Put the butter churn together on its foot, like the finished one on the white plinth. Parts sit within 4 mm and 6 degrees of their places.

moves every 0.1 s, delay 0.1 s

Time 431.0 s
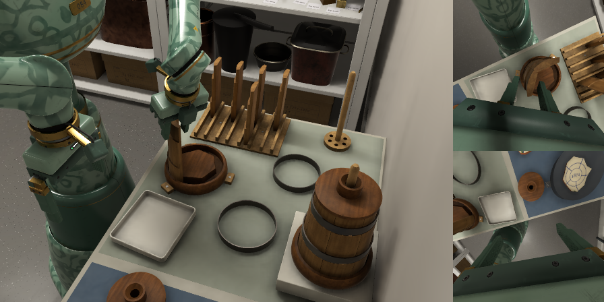C544 R438638370500600500463500407110e389545333 L470658433481596521583504555038e473579489

L518466511496516498500
L529475524494523498500
L539486534493526498500
L545493540493524498500
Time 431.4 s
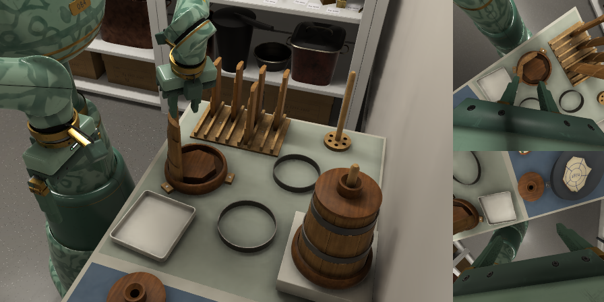C544 R438638370500600500463500407110e389545333 L480646439489598518594504533038e483575502

L545497540494521499500
L545500540494519499500
L545504540494520500500
L544509540494522500500
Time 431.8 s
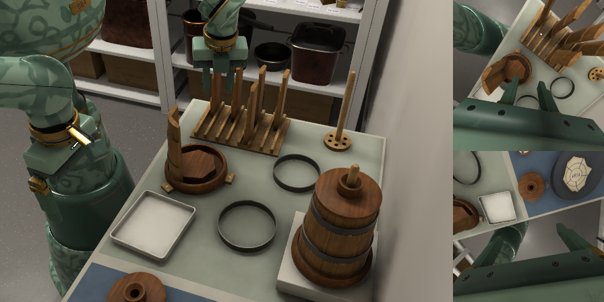C544 R438638370500600500463500407110e389545333 L499645455495599510600504502038e487573521

L540513537493523500500
L531514528494521501500
L520512518496516501500
L509507508498509500500
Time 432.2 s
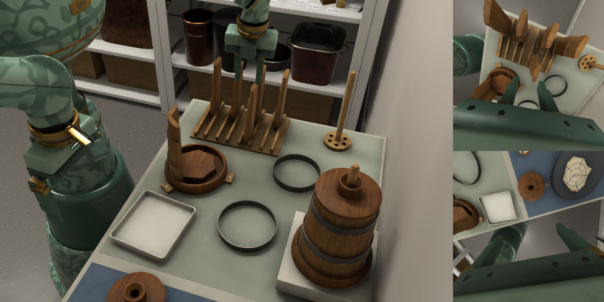C544 R438638371500600500463500407110e389545333 L514650469496600503596505472038e486573530

L502502502
L500500500
hold
hold
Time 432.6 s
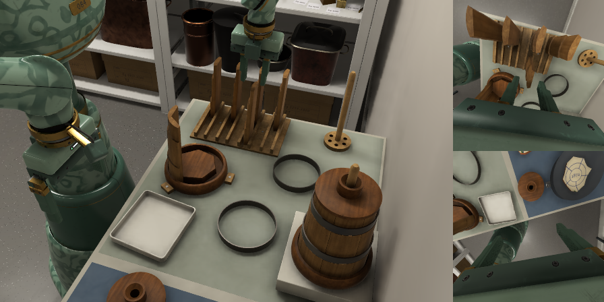C544 R438638370500600500463500407110e389545333 L515652470496600502594504467038e486573530

L500507500
L501514500
L500520500499499500500
L499521501
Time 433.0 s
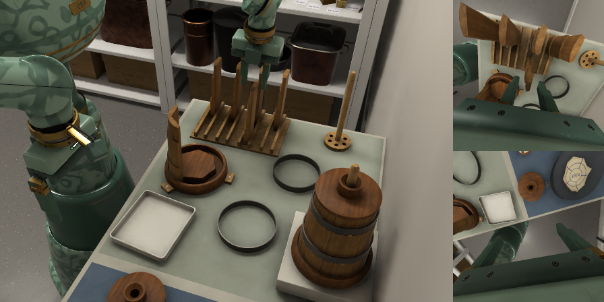C544 R438638370500600500463500407110e389545333 L516657470496600502594504467038e485575528

L498519501500500500500
L499515501
L499509500
hold
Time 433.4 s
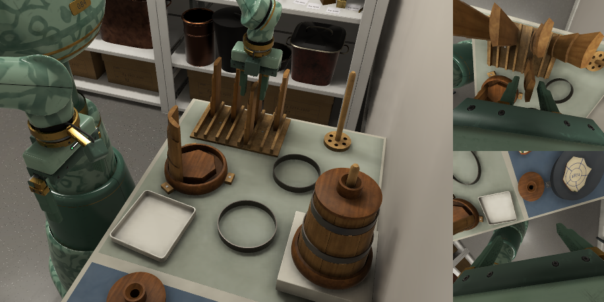C544 R438638370500600500463500407110e389545333 L515663470496600502594505467038e483577525

hold
hold
L500499500500500500462
hold
hold
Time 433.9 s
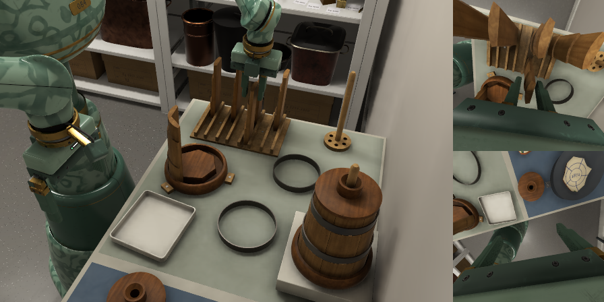C544 R438638370500600500463500407110e389545333 L515663470496600502594505467011e483577525

hold
L500495500
L500487500
L495480498499502500500
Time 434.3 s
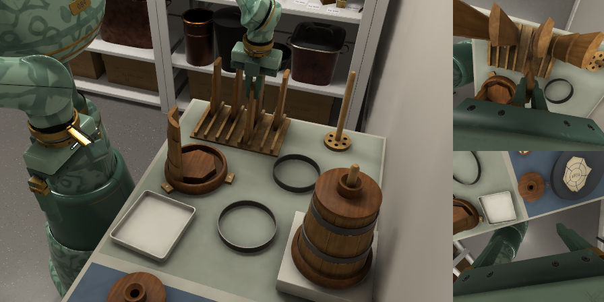C544 R438638370500600500463500407110e389545333 L515661470496600502594504467011e483577526

L485479494500507500500
L473484489500515500500
L462491483500524501500
L455497480500530501500
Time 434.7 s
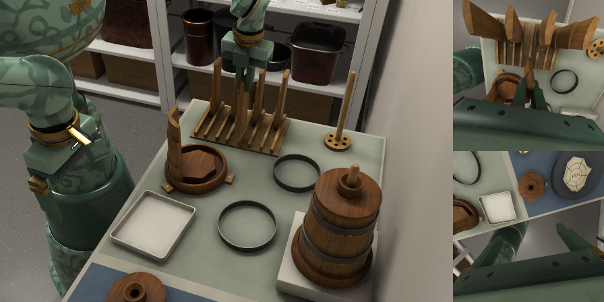C544 R438638370500600500463500407110e389545333 L505654466496600502586504449011e484576529

L453499479500533500500
L454500481500534500500
L454501481500533501500
L459501483500528501500
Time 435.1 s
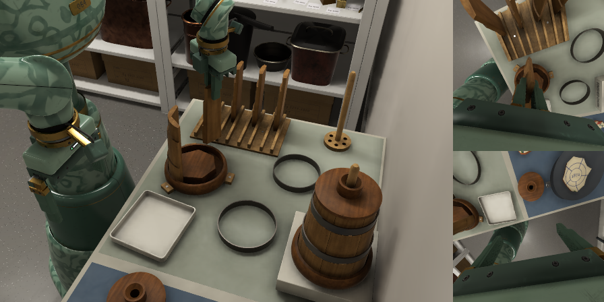C544 R438638370500600500463500407110e389545333 L486654457498600503552504415011e482579525

L468500486500520500500
L481500492500511500500
L491499496
hold
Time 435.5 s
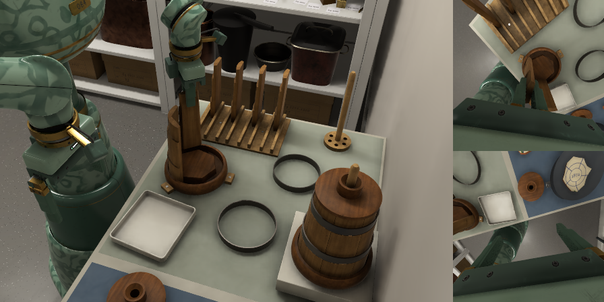C544 R438638370500600500463500407110e389545333 L477655453498600504534504406011e480581521

hold
L500500501500500500500
hold
L500500500
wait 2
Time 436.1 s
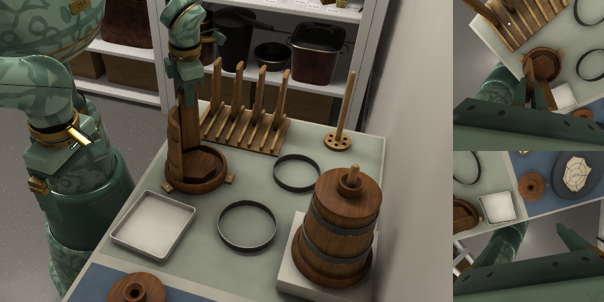C544 R438638370500600500463500407110e389545333 L477655453498600504534504406011e480581521

L497505500
L494510499
L495513499
L498513500
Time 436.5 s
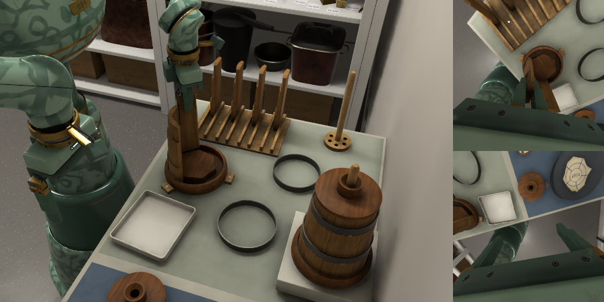C544 R438638370500600500463500407110e389545333 L475658453498600504534504406011e479582520

L500512501
L499511501
L499506500
hold
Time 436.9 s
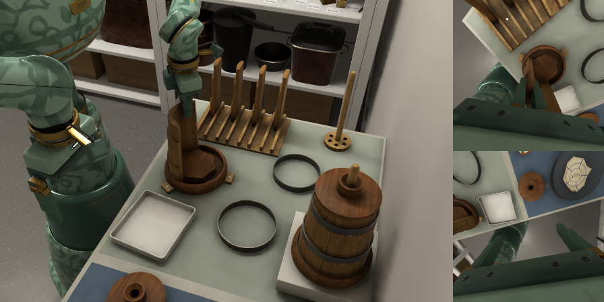C544 R438638370500600500463500407110e389545333 L475662453498600504534504406011e477584520

L500502501500500500500
hold
L500503501500500500527
hold
hold
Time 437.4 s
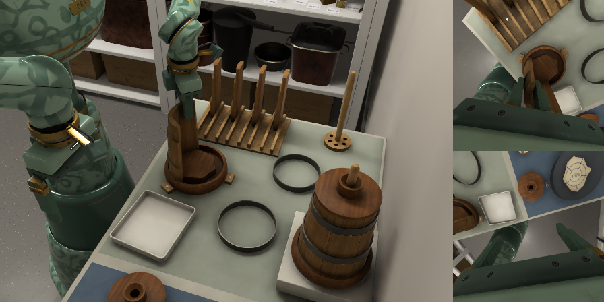C544 R438638370500600500463500407110e389545333 L475663453498600504534505406038e477584519

hold
L500495500
L500480499
L501465499500499500500
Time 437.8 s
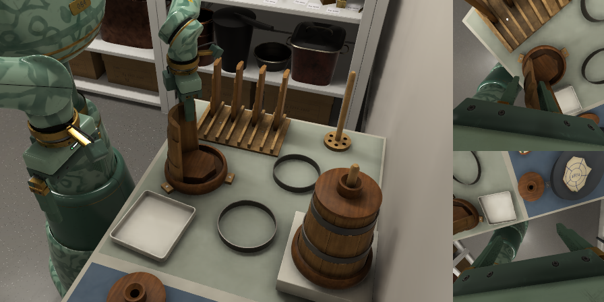C544 R438638370500600500463500407110e389545333 L475660453498600504534504406038e478583520

L504466503500493500500
L508475510501487500500
L518486524501481500500
L528493536500478500500
